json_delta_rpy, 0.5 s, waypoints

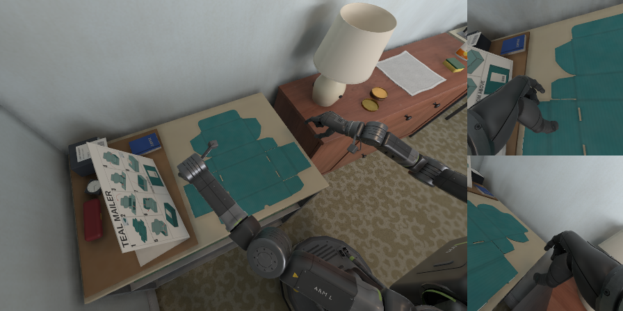R 627 -39 919, 44 24 -87, 81 32 50, 37, tips 15 11 124, 16 83 125, 6 44 75, -10 40 66, -22 39 60. L 664 454 859, -17 -30 -94, -88 -38 28, 49, tips 15 -3 124, 15 -91 125, 6 -43 75, -10 -40 66, -21 -39 60. Base. Camera 309 523 1629, 43 -25 -87, -45 -89 4

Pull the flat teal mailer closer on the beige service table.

{"right": {"position": {"x": 81.2, "y": 89.5, "z": -36.7}, "rotation": {"roll": -0.3, "pitch": -5.6, "yaw": 4.1}, "thumb": {"thumb_x": 0.0, "thumb_y": -0.8, "thumb_z": 0.0}, "index": {"index_x": 0.0, "index_y": 0.2, "index_z": 0.0}, "middle": {"middle_x": 0.0, "middle_y": 0.0, "middle_z": 0.1}, "ring": {"ring_x": -0.1, "ring_y": 0.1, "ring_z": -0.2}, "little": {"little_x": 0.2, "little_y": 0.0, "little_z": 0.0}}, "left": {"position": {"x": 0.2, "y": 0.2, "z": 0.1}, "rotation": {"roll": 0.0, "pitch": 0.0, "yaw": -0.1}, "thumb": {"thumb_x": -0.1, "thumb_y": 0.3, "thumb_z": 0.0}, "index": {"index_x": -0.1, "index_y": -0.2, "index_z": 0.0}, "middle": {"middle_x": 0.0, "middle_y": 0.0, "middle_z": 0.4}, "ring": {"ring_x": -0.1, "ring_y": -0.1, "ring_z": 0.4}, "little": {"little_x": 0.3, "little_y": 0.0, "little_z": 0.0}}, "base": {"forward": -0.1, "left": 0.1, "turn_left": 0.0}}
